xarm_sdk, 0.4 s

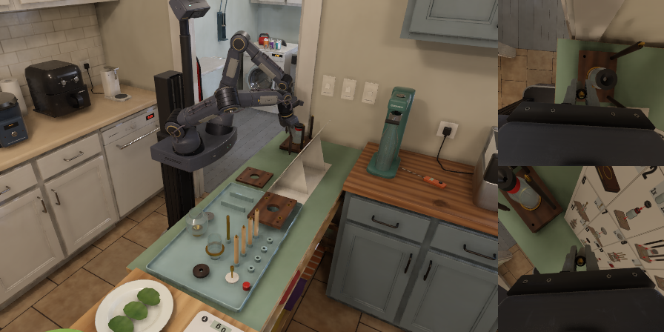R 516 147 1056, 18 32 -93, 87 -50 0, 15. L 386 387 1056, 1 37 -93, 100 0 1, 15. Base. Camera 1096 -1365 1817, -41 75 -51, 87 49 2
right.set_servo_cartesian([515.9, 146.6, 1056.3, 180.0, -21.6, 60.3])
right.set_gripper_position(113)
left.set_servo_cartesian([386.4, 387.5, 1056.5, 179.6, -21.6, 90.1])
left.set_gripper_position(112)
base.move(0.0, 0.0, 0.0)

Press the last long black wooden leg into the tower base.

right.set_servo_cartesian([515.6, 145.7, 1056.8, 180.0, -21.6, 60.2])
right.set_gripper_position(0)
left.set_servo_cartesian([391.3, 422.8, 1047.0, 179.5, -21.7, 90.1])
left.set_gripper_position(0)
base.move(0.0, -0.1, 0.0)
